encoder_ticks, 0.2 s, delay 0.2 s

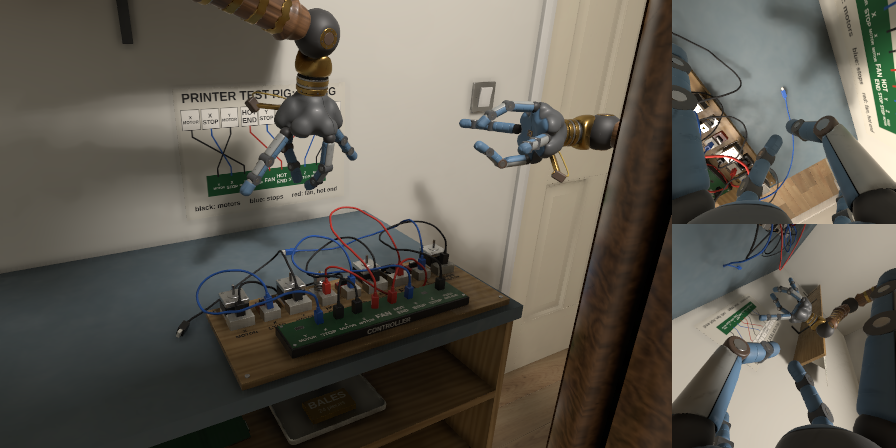R joints 98 49 -93 91 139 -75 -92, 582 -376 251, 33 94 0, 0 0 100, 24, tips 0 -22 179, 144 0 159, 0 22 179, -146 0 157. L joints 21 92 -110 100 76 -69 -78, 690 0 174, 20 2 -98, 93 32 19, 15, tips 0 18 179, 146 0 158, 0 -17 179, -146 0 157. Torso joints 478. Base. Camera -176 386 451, 82 -44 -37, -47 -88 1
3158,2600,986,3084,3626,1191,1004,24,0,-22,179,144,0,159,0,22,179,-146,0,157,2293,3097,795,3187,2913,1266,1158,15,0,18,179,146,0,158,0,-17,179,-146,0,157,478,0,0,2048

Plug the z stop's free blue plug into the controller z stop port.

3158,2598,989,3083,3623,1189,1005,24,0,-23,179,146,0,157,0,22,178,-146,0,158,2251,3039,736,3016,3001,1338,719,15,0,17,179,146,0,158,0,-17,179,-146,0,158,480,0,0,2048
